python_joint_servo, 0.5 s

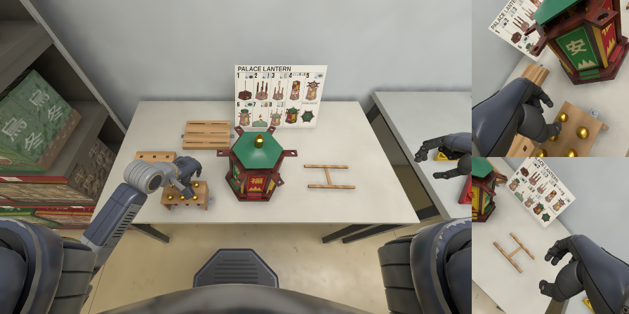R joints 101 58 -52 96 79 -95 -34, 343 -506 333, 0 0 -100, 97 25 0, 36, tips 14 21 124, 24 72 125, 6 72 125, -9 40 66, -21 39 60. L joints 93 30 -112 116 29 -65 -2, 395 150 145, 0 1 -100, -86 50 0, 18, tips 15 -24 125, 15 -69 126, 6 -43 74, -10 -40 66, -21 -39 60. Torso joints 686. Base. Head 0 57. Camera 102 -1 754, 54 0 -84, 0 -100 0
right.servo_j([1.766, 1.018, -0.906, 1.669, 1.386, -1.664, -0.593])
right.gripper.move(0.036)
right.move_thumb(0.014, 0.021, 0.124)
right.move_index(0.024, 0.072, 0.125)
right.move_middle(0.006, 0.072, 0.125)
right.move_ring(-0.009, 0.040, 0.066)
right.move_little(-0.021, 0.039, 0.060)
left.servo_j([1.629, 0.527, -1.959, 2.029, 0.507, -1.137, -0.033])
left.gripper.move(0.018)
left.move_thumb(0.015, -0.024, 0.125)
left.move_index(0.015, -0.069, 0.126)
left.move_middle(0.006, -0.043, 0.074)
left.move_ring(-0.010, -0.040, 0.066)
left.move_little(-0.021, -0.039, 0.060)
torso.move(0.686)
base.move(0.000, 0.000, 0.000)
head.move(0.001, 1.001)

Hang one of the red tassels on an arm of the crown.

right.servo_j([1.766, 1.016, -0.907, 1.669, 1.384, -1.663, -0.593])
right.move_thumb(0.014, 0.022, 0.124)
right.move_little(-0.021, 0.039, 0.059)
left.servo_j([1.620, 0.576, -2.026, 1.977, 0.495, -1.036, 0.017])
left.move_index(0.015, -0.070, 0.126)
left.move_little(-0.021, -0.039, 0.059)
head.move(0.003, 0.998)
